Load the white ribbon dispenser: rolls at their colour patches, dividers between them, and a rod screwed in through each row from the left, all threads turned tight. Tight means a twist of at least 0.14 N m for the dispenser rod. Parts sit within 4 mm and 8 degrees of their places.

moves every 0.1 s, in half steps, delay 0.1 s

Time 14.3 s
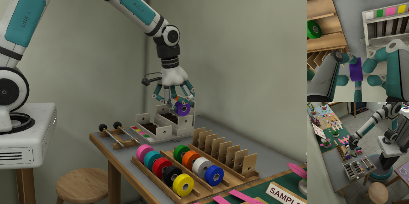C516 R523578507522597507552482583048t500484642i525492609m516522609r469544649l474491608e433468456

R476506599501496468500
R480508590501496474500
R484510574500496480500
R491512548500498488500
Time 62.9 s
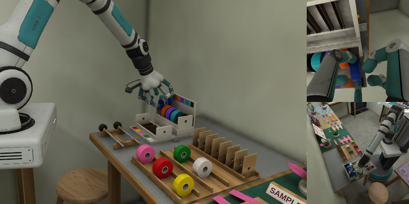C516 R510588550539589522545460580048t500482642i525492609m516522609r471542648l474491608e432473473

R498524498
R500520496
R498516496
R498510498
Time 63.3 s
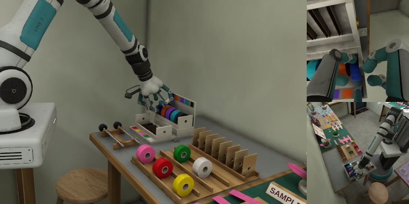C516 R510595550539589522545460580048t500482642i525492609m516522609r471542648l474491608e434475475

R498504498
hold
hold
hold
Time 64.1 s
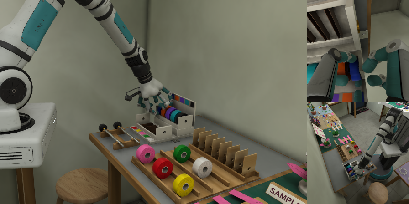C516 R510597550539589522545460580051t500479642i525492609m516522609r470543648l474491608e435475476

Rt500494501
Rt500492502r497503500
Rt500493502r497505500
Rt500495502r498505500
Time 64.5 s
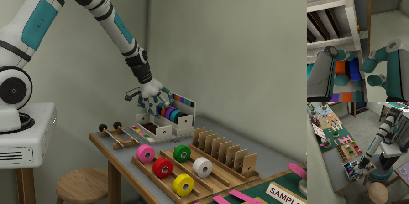C516 R509597550539589522545460580056t500472643i525492609m516522609r468543647l474491608e434475476

Rr499505501
Rr500504501
Rr501504501
hold
R500496498
R498486498r500503499
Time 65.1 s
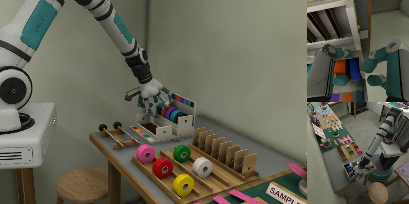C516 R509597550540589522545460580060t500467645i525492609m516522609r469544648l474491608e434475476

R496476494r499503499
R496462482498498504500r497502499
R501456464496500508500r497500499
R513462434492502514500r498498500
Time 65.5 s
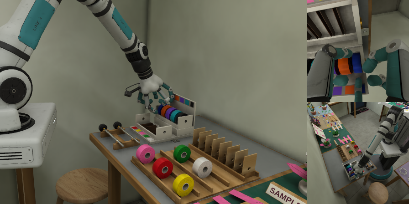C516 R509592549539590522545461580061t500467645i525492609m516522609r469547647l474491608e433473473

R524476407490502522500r500498500
R528482397487502526500t500501500
R528484397487502526500
R528486397487500524500
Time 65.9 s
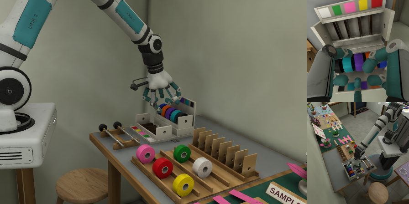C516 R514586528523596513551476582061t500467645i525492609m516522609r467545647l474491608e434470465

R526486395488500522500
R520492392490502518500
R516498392494502512500
R508506392496500506500
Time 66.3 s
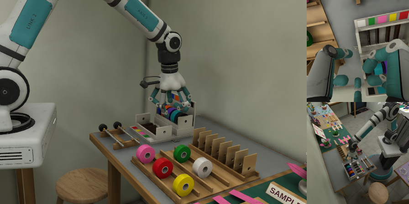C516 R520584506509599506554490583060t500468645i525492609m516522609r467545647l474491608e437470459

R504510390
R500514390
R500514394
R502512404
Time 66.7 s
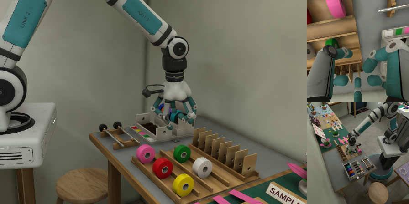C516 R521587485507600505554492584060t500468645i525492609m516522609r467545647l474491608e437468451

R502510418
R499506442
R499502464
R500500482
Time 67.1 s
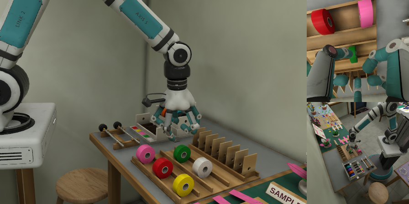C516 R522589467507600505554492584060t500468645i525492609m516522609r467545647l474491608e436467446

hold
hold
hold
hold
R498506500t500502499
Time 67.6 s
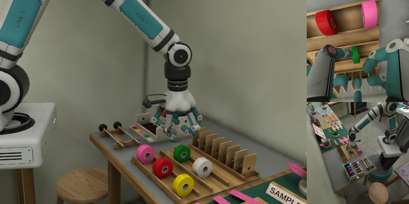C516 R522589466507600505554492584060t500468645i525492609m516522609r467545647l474491608e436467445

R498516500500502500500
R498528498
R498538498t500501499
R498544500500502500500
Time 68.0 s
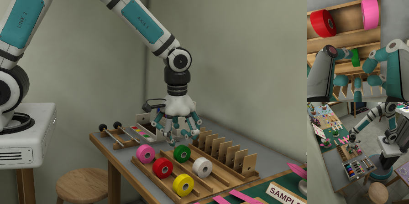C516 R522594466507600504555492583059t500470644i525492609m516522609r467545647l474491608e439468446

R496542500
R496532498
R498520498
R500508498
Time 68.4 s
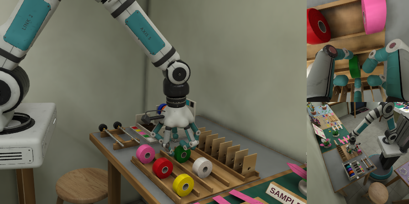C516 R522602466507600504556493583059t500470643i525492609m516522609r467545647l474491608e444471447

hold
R498498498
hold
Rt500503502r504495500
Rr503496500
Rt500504502r503496500
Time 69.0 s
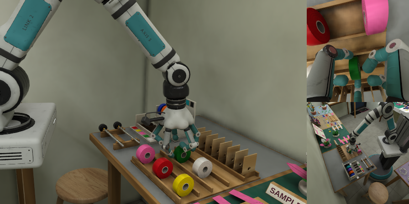C516 R522603466507600504556492583058t500471644i525492609m516522609r468544647l474491608e444471447

Rt500506500r503496500
Rt500507499r503496500
Rt500507498r503496500
Rt500508497r503496500
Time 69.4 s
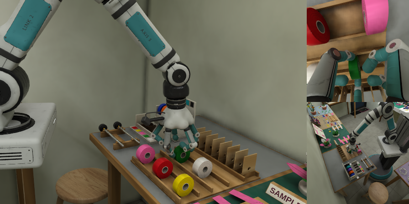C516 R522603466507600504556492583050t500477645i525492609m516522609r471540647l474491608e444471447

Rt500509496
Rt500509496
hold
Rt500503498
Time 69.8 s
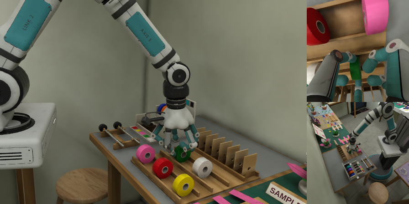C516 R522603466507600504556492583048t500482644i525492609m516522609r471542648l474491608e444471447

Rt500498500
hold
hold
R498488498t500501499
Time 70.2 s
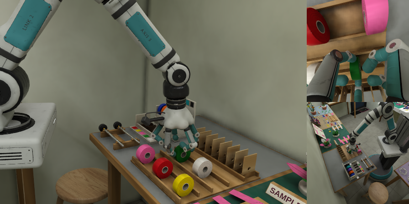C516 R522603466507600504556492583049t500480644i525492609m516522609r471541648l474491608e444471447

R498476498
R498456496t500504498
R498438498t500506497
R494430512500500498500t500508497
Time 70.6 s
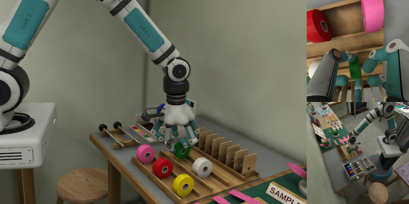C516 R522598466507600504556492583049t500479644i525492609m516522609r472540648l474491608e441470447

R489432532502500498500t500507497
R483456560504500496500
R476480583504500494500
R472494593502500494500
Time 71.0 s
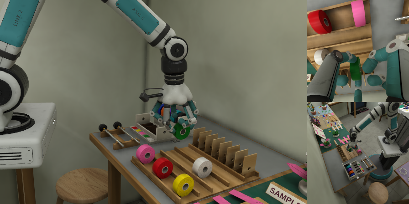C516 R520585473510599506556490583048t500482643i525492609m516522609r471542648l474491608e433466447

R468496595500498492500
R462498593496498490500
R456498589492498488500
R452500587488498486500
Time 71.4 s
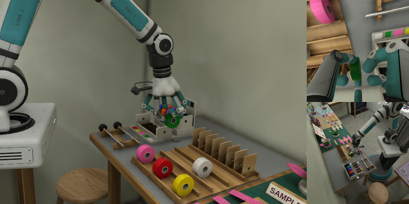C516 R513585494516599504554488583048t500483643i525492609m516522609r471542648l474491608e429465452

R452502585488498486500
R458506573490498488500
R471508557492498492500
R483512538494498496500
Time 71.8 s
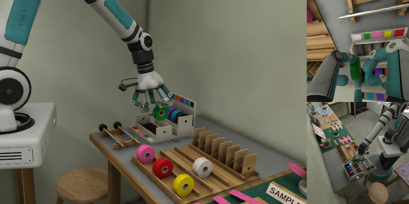C516 R503586512526597496552490585048t500483643i525492609m516522609r471542648l474491608e426466458

R494512520
R500506506
R500500500502500500500
hold
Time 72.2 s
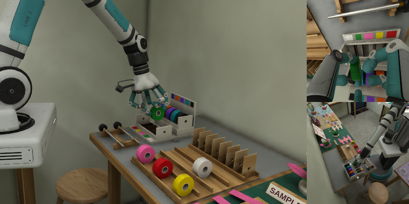C516 R502588518528596494551491586048t500483643i525492609m516522609r471542648l474491608e427467463

hold
R500520498498500498500
R500542500494500496500
R498548500
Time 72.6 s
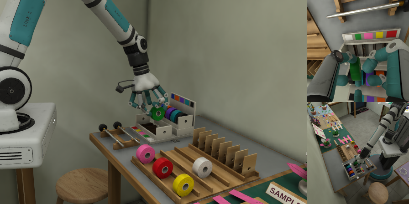C516 R502588518528596494551491586048t500483643i525492609m516522609r471542648l474491608e428468463

R498538500
R498522498
R498508500
R496500504
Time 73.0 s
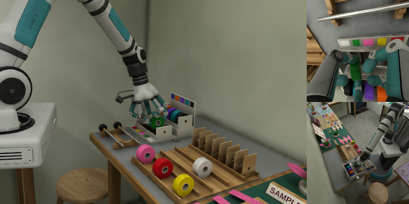C516 R502598518529595491551492586048t500483643i525492609m516522609r471542648l474491608e431471468

R494498504502500502500
R498498496514498508500
R504498488526498515500
R506502486526498515500
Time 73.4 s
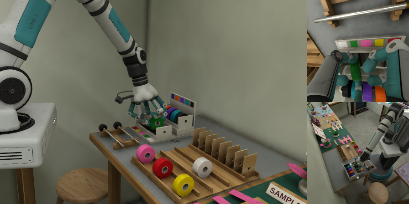C516 R501599519527596495551490586048t500483643i525492609m516522609r471542648l474491608e431470467

R504508488518500510500
R502512494510500504500
R500512496
R500508496
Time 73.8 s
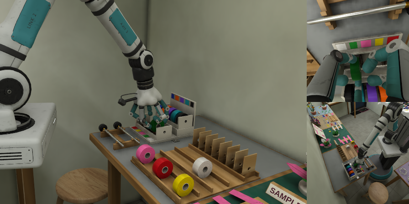C516 R502600517519598508551483584048t500483643i525492609m516522609r471542648l474491608e433470464

hold
hold
hold
Rt500495501r497503499
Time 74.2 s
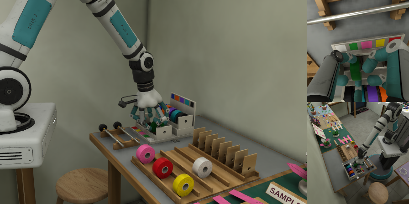C516 R502602517519598509551482584048t500483643i525492609m516522609r471542648l474491608e434470464

Rr497501499
Rt500495500r497501499
R498498498t500495500r498501499
Rt500495500
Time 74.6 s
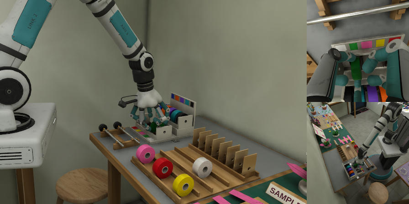C516 R502602517519598509551482584053t500478644i525492609m516522609r468544647l474491608e434470464

Rt500495500r500501500
Rt500495500
Rt500496500
hold
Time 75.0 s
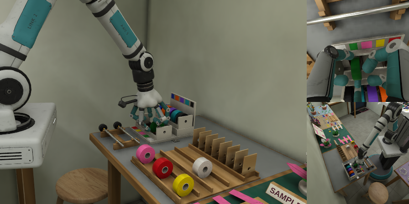C516 R502602517519598509551482584058t500472644i525492609m516522609r467545647l474491608e434470464

hold
R496488498t500498501
R496478494
R494462486500502502500
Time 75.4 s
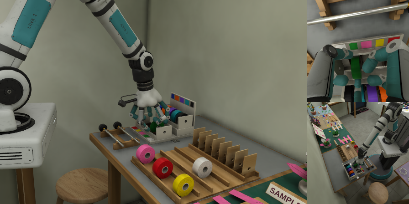C516 R502601517519598509551482584059t500469644i525492609m516522609r468545647l474491608e433470464

R495450474500502504500
R497452448498502508500
R502462420496504514500
R500470406494504514500
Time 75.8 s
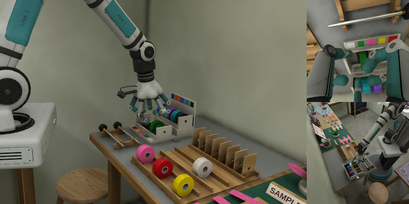C516 R501592509515599508553486583060t500468645i525492609m516522609r468545647l474491608e429467458

R492478402496502510500
R482488402498502506500
R476496401498502504500
R472500403
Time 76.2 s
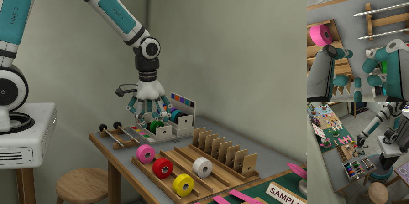C516 R500588488508600505556491583060t500468645i525492609m516522609r468545647l474491608e423464449

R472502405
R476504415
R480502430
R485502452
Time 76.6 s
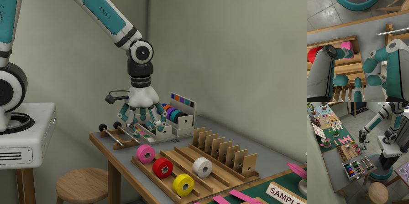C516 R494589469508600505556492583060t500468645i525492609m516522609r468545647l474491608e416462442

R491500470
R496500486
hold
hold
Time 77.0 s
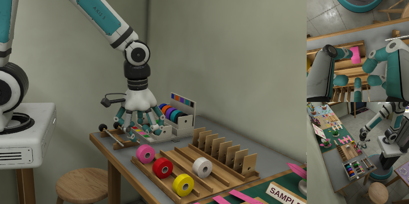C516 R493589463508600505556492583060t500468645i525492609m516522609r468545647l474491608e413461441

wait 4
R500500498
hold
hold
hold
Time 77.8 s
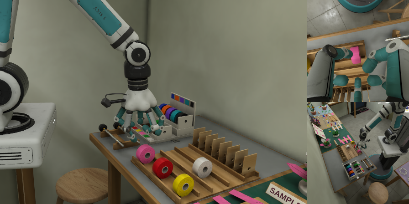C516 R493589463507600504556492583060t500468645i525492609m516522609r468545647l474491608e413461441

R498506498t500501499
R498516498
R498528498t500501499
R498538500
R498542500
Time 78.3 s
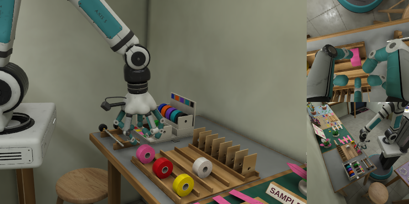C516 R493593463507600504556492583059t500469644i525492609m516522609r468545647l474491608e416462442

R500542498
R500532498
R498522498
hold
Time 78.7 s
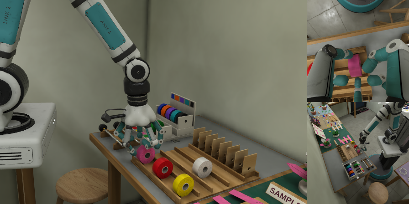C516 R493601463507600504556492583059t500470643i525492609m516522609r468545647l474491608e423463443

hold
hold
Rt500503502r503496500
hold
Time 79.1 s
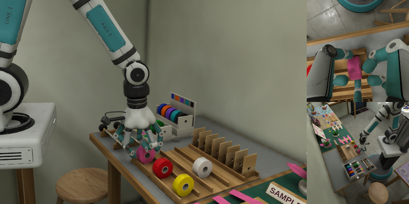C516 R493603463508600504556492583059t500470644i525492609m516522609r468545647l474491608e424463444

Rt500503502r503496500
Rt500506500r503496500
Rt500507499r503496500
Rt500508498r503496500
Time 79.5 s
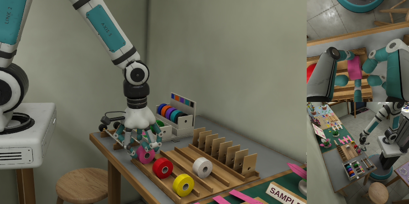C516 R493603463507600504556492583052t500475645i525492609m516522609r471540647l474491608e424463444

Rt500506498r503496500
Rt500509496
Rt500509496
Rt500509496
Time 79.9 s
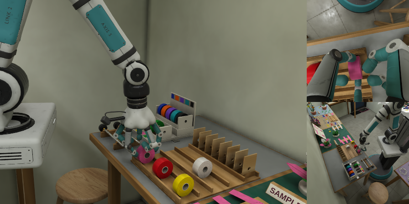C516 R493603463507600504556492583048t500481644i525492609m516522609r471541648l474491608e424463444

Rt500505497
Rt500500499
Rt500496500
R498488498
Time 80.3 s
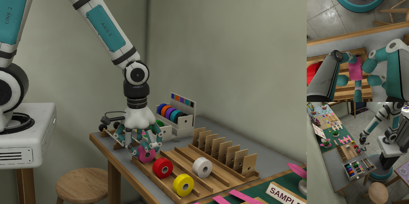C516 R493603463507600504556492583048t500483643i525492609m516522609r470542648l474491608e424463444

R498474496t500502499
R500450496t500505497
R502432500t500508496
R510428520502500498500t500509496
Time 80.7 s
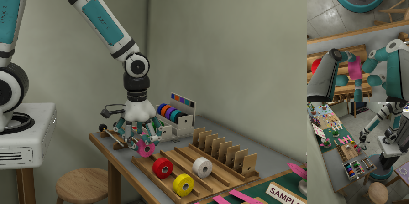C516 R493598463507600504556492583048t500479644i525492609m516522609r472540648l474491608e419462442

R523438545502500496500t500509496
R534462571502500494500
R540486589502500492500
R532498599502498492500
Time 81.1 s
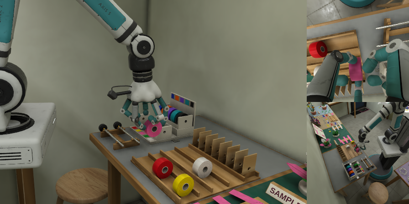C516 R498585475511599506556489582048t500484642i525492609m516522609r470543648l474491608e414461442

R518498602498498490500
R502498606494498488500
R488500606492498488500
R482502606490498488500
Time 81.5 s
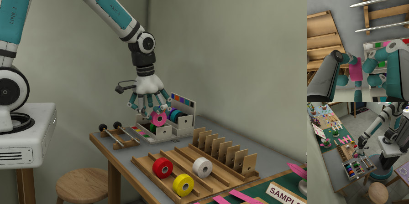C516 R501585498519598502554488584048t500485642i525492609m516522609r470544648l474491608e421463449

R482502602488498488500
R484504592490498490500
R488506576494498492500
R495510550
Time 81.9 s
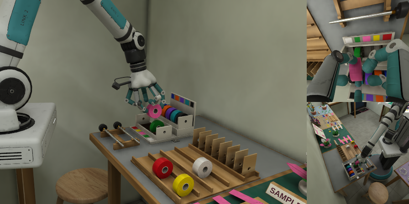C516 R498586519527596494551491585048t500485642i525492609m516522609r470544648l474491608e424466460

R497512526500500498500
R500506508
hold
hold
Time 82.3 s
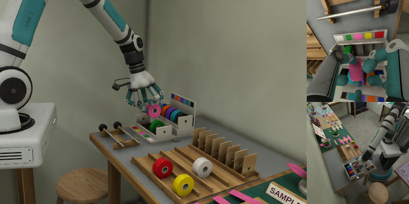C516 R498588525528596494551491585048t500485642i525492609m516522609r470544648l474491608e426468466

hold
R498498498
R498502498
R498522498496498498500
R498540498494496496500
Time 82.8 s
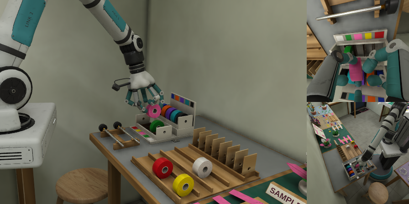C516 R498588525528596494551490585048t500485642i525492609m516522609r470544648l474491608e426468466

R498546498496496498500
R498538498
R498524498
R498510500
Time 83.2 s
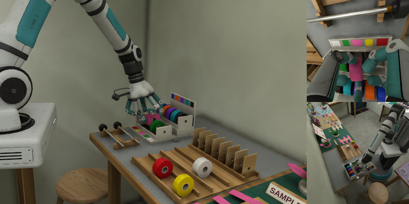C516 R497598525529595492549493587048t500484642i525492609m516522609r470544648l474491608e430471470

R496502504
R496498504502500500500
R498498496514498508500
R502500488526498515500
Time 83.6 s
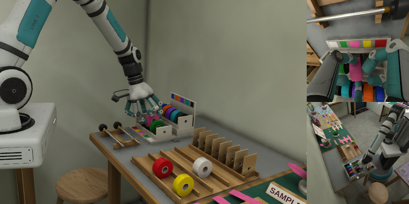C516 R497599526529596493549491587048t500485642i525492609m516522609r470544648l474491608e430472471

R506502486526498515500
R506506490518500510500
R502512494510500504500
R498514496504500502500
